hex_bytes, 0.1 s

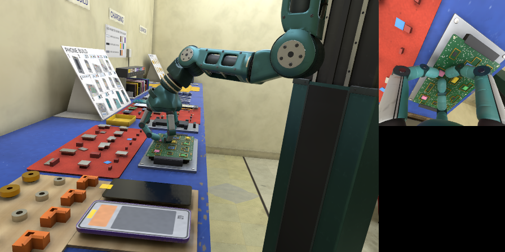R -58 239 715, 1 100 0, 100 -1 -4, 16, tips 0 -16 136, 14 8 136, -14 8 136. Base. Camera 262, 2 25 97, 100 -9 0

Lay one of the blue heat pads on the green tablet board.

8017F87D4800800800E2A8007EE8008008008007EB80C7FE800800800
